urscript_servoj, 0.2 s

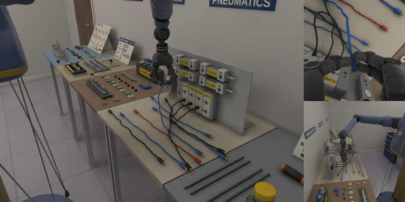R joints 96 43 -115 102 -67 -2 35, 764 -273 167, 4 2 -100, -39 92 0, 5, tips 0 -17 159, 15 6 161, -15 16 161. Torso joints 870. Base. Camera 41 -1212 639, 51 74 -43, 82 -58 -3
servoj([1.6731, 0.7512, -2.0053, 1.7790, -1.1610, -0.0315, 0.6137])
rq_move(247)
set_thumb([0.000, -0.017, 0.159])
set_index([0.015, 0.006, 0.161])
set_middle([-0.015, 0.016, 0.161])
set_torso([0.870])
set_base([0.000, 0.000, 0.0000])

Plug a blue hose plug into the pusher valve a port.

servoj([1.6643, 0.7742, -1.9903, 1.7362, -1.1803, -0.0248, 0.7184])
rq_move(255)
set_thumb([0.000, -0.012, 0.156])
set_index([0.015, 0.001, 0.158])
set_middle([-0.015, 0.009, 0.158])
